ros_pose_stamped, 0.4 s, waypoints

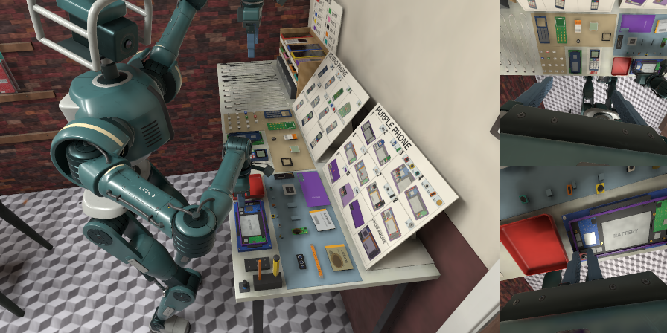R 372 -70 37, 0 0 -100, 21 -98 0, 13. L 381 263 401, 0 0 -100, 0 -100 0, 110. Base. Camera 488 -760 776, -9 75 -65, 99 11 -2
right_pose: {position: {x: 0.3720, y: -0.0704, z: 0.0374}, orientation: {x: -0.994, y: -0.106, z: 0.002, w: 0.002}}
right_gripper: {position: 0.0133}
left_pose: {position: {x: 0.3814, y: 0.2631, z: 0.4007}, orientation: {x: 1.000, y: 0.000, z: 0.000, w: 0.000}}
left_gripper: {position: 0.1100}
base: {forward: 0.0000, left: 0.0000, turn_left: 0.000}

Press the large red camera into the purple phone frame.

right_pose: {position: {x: 0.3710, y: -0.0713, z: 0.0308}, orientation: {x: -0.994, y: -0.106, z: 0.002, w: 0.002}}
right_gripper: {position: 0.0109}
left_pose: {position: {x: 0.3814, y: 0.2633, z: 0.4004}, orientation: {x: 1.000, y: 0.000, z: 0.000, w: 0.000}}
base: {forward: -0.0002, left: 0.0000, turn_left: 0.000}
